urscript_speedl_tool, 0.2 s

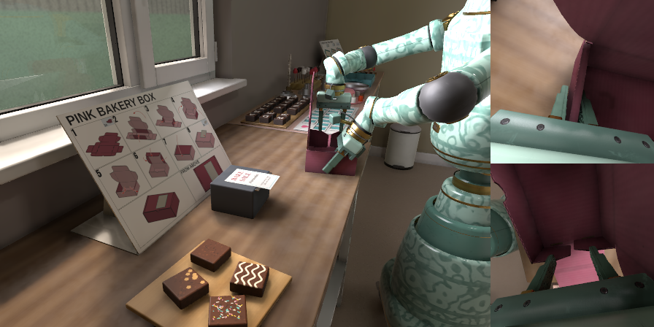R 299 347 1125, 0 100 0, -98 0 19, 59. L 245 403 912, -54 84 12, 21 -1 98, 16. Base. Camera 425, 0 39 92, 100 0 0

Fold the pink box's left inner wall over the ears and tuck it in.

speedl(in_tool([-0.025, -0.022, -0.067, 0.03, 0.14, 0.35]), a=5) # right
rq_move(134) # right
speedl(in_tool([0.009, 0.001, -0.014, 0.01, -0.02, -0.01]), a=5) # left
rq_move(254) # left
set_base([0.000, 0.000, 0.00])
